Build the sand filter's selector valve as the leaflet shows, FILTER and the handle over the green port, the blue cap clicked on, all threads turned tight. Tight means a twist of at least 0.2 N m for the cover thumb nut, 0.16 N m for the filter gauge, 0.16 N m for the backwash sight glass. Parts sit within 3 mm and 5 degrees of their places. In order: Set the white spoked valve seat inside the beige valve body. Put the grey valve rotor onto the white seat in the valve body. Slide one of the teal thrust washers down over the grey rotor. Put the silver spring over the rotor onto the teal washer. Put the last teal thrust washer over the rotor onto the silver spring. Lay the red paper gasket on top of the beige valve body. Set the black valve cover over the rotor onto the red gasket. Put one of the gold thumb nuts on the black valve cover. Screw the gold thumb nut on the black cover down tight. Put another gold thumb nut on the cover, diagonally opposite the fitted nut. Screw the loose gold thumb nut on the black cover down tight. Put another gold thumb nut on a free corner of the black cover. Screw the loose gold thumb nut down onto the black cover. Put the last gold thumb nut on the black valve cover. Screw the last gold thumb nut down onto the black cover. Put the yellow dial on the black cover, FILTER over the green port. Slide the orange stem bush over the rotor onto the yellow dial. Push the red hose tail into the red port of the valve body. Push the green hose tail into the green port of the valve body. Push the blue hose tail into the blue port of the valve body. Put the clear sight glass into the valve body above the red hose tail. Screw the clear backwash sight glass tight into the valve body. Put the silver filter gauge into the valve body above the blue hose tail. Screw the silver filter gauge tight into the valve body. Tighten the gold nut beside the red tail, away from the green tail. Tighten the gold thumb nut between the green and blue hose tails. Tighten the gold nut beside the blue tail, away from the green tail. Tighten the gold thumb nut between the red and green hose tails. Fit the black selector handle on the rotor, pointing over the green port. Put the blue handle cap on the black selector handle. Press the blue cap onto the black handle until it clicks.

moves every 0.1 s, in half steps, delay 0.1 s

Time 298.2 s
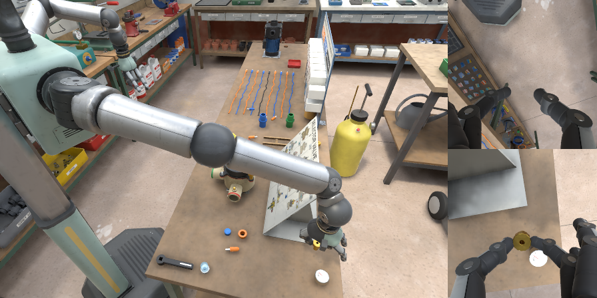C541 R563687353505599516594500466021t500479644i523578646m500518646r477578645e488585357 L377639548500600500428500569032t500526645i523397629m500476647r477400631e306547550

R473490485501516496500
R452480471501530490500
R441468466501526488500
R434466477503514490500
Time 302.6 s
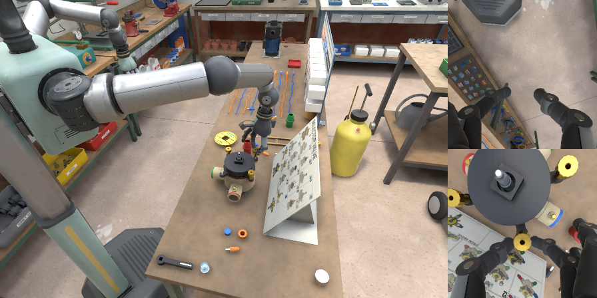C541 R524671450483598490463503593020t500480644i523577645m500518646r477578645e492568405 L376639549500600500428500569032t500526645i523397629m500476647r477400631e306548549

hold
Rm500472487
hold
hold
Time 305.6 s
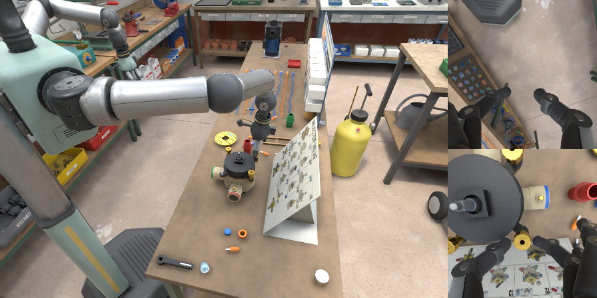C541 R524672449491600500518501598030t500475644i523583643m500523646r477583643e494572390 L377639548500600500428500569032t500526645i523397629m500476647r477400631e306547549

R494498498502402484500i500513491r500513491
R497498497502402494500t500500501i500512490m500501501r500512491
R499500498500402500500t500503501m500496500
R498498499499402502500t500504501i500506495m500495500
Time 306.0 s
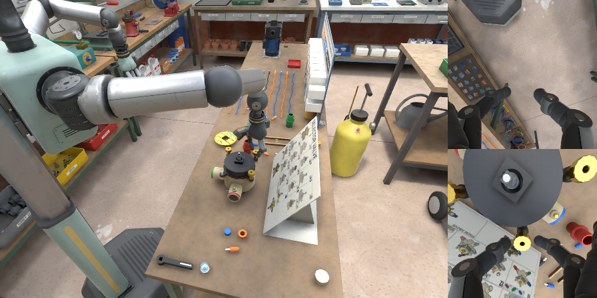C541 R523672449500600499447501585032t500474645i523599632m500524647r477599632e494567389 L376639548500600500428500569032t500526645i523397629m500476647r477400631e306547550

R498498499500400500500t500505500m500495500
R496498499500402500500t500502499m500498499
R499498498500432500500t500508497i500497503m500489496r500499501
R498498499500476500500t500515494i500495504m500479491r500496504
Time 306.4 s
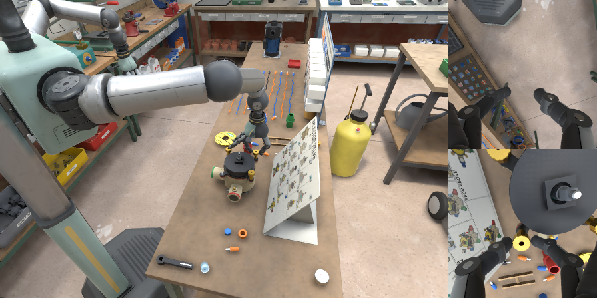C541 R524672449499600498405500530025t500477645i523603629m500519646r477602630e494564391 L376639548500600500428500569032t500526645i523397629m500476647r477400631e306547550

R498498499500536500500t500520492i500493506m500473488r500494505
R498496499500588500500t500518493i500494505m500476489r500493506e502512501
R498496499501614498500t500520492i500494505m500474488r500494505
R498496499501618498500t500520492i500494505m500473487r500494505
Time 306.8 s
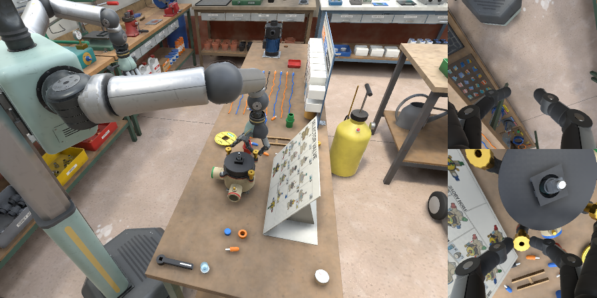C541 R524672449499600498422500562020t500479644i523597634m500517645r477596635e494565390 L377639548500600500428500569032t500526645i523397629m500476647r477400631e306547550

R498496499501620498500i500493505r500494504
R498496499500622500500r500495503e502516501
R500496500500618500500
R500496500500618500500i500497502r500495503
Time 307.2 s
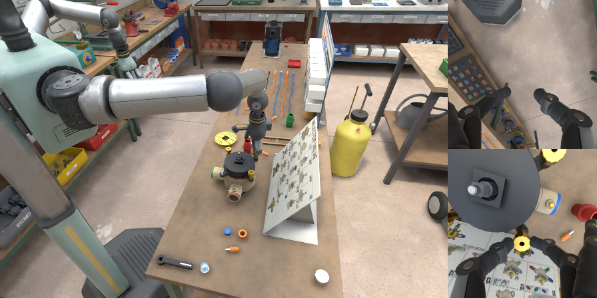C541 R524672449499600499500501600020t500479644i523590640m500517645r477589639e494570389 L376639548500600500428500569032t500526645i523397629m500476647r477400631e306547550

R499496498501618498500r500494504
R499496498501622498500e500512500
R499496498500620500500
R499496498500618500500t500517493m500476489r500499500e502504509
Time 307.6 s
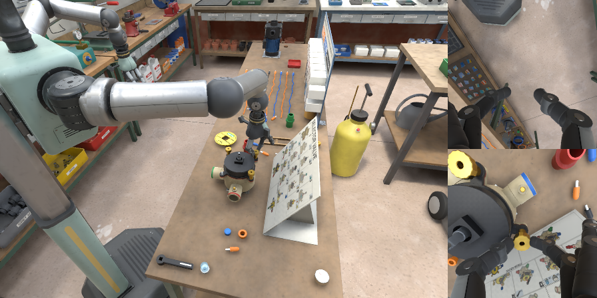C541 R524672449500600499577501564019t500480644i523587641m500517645r477584643e494573387 L376639548500600500428500569032t500526645i523397629m500476647r477400631e306547549

R499494498500582500500t500507498m500489497r500501499
R497490497500534500500t500499500m500500501
Rm500501500
hold
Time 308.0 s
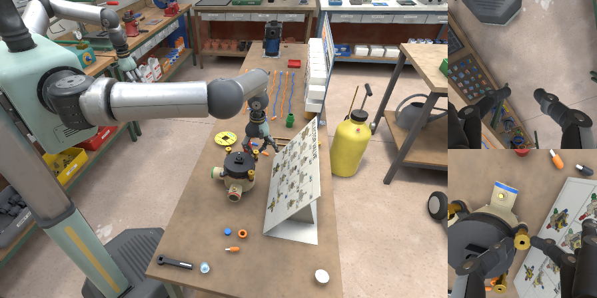C541 R524672449499600499598501520023t500478645i523587641m500519647r477584642e494574387 L376639548500600500428500569032t500526645i523397629m500476647r477400631e306547550

Rt500499500m500500499
Rt500498500m500501499
Rt500497500m500502499
hold
R498498499500486500500
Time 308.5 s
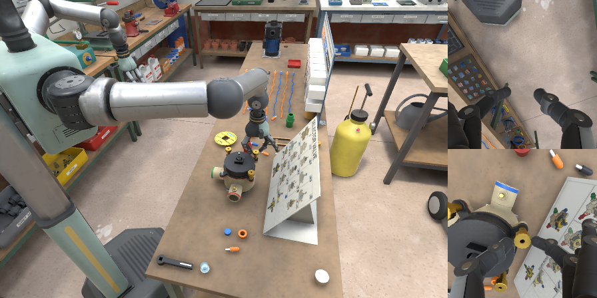C541 R524671449499600499598501521026t500477645i523587641m500521645r477585642e494574387 L376639548500600500428500569032t500526645i523397629m500476647r477400631e306547550

R498500499500448500500i500508495m500502501r500509494
R498500499500416500500t500499500i500511492m500502501r500513491
R498500499500400500500t500499500i500511492m500502501r500513491
R498498499500398500500i500508494r500511492
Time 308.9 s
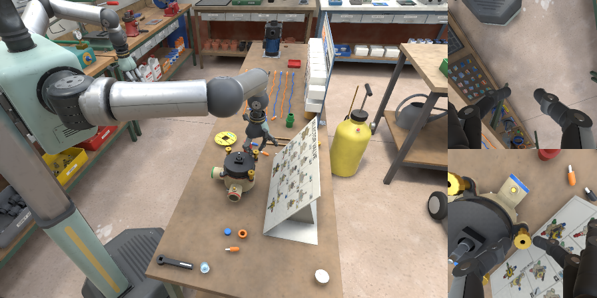C541 R524672449499600499580501560030t500475645i523594636m500523646r477593637e494573388 L376639548500600500428500569032t500526645i523397629m500476647r477400631e306547550

R496500499500398500500t500499500i500506495m500501500e501484511
R496500499500398500500i500504496m500501500r500504496
R498500499500398500500r500502498
R499502498499396502500i500502498
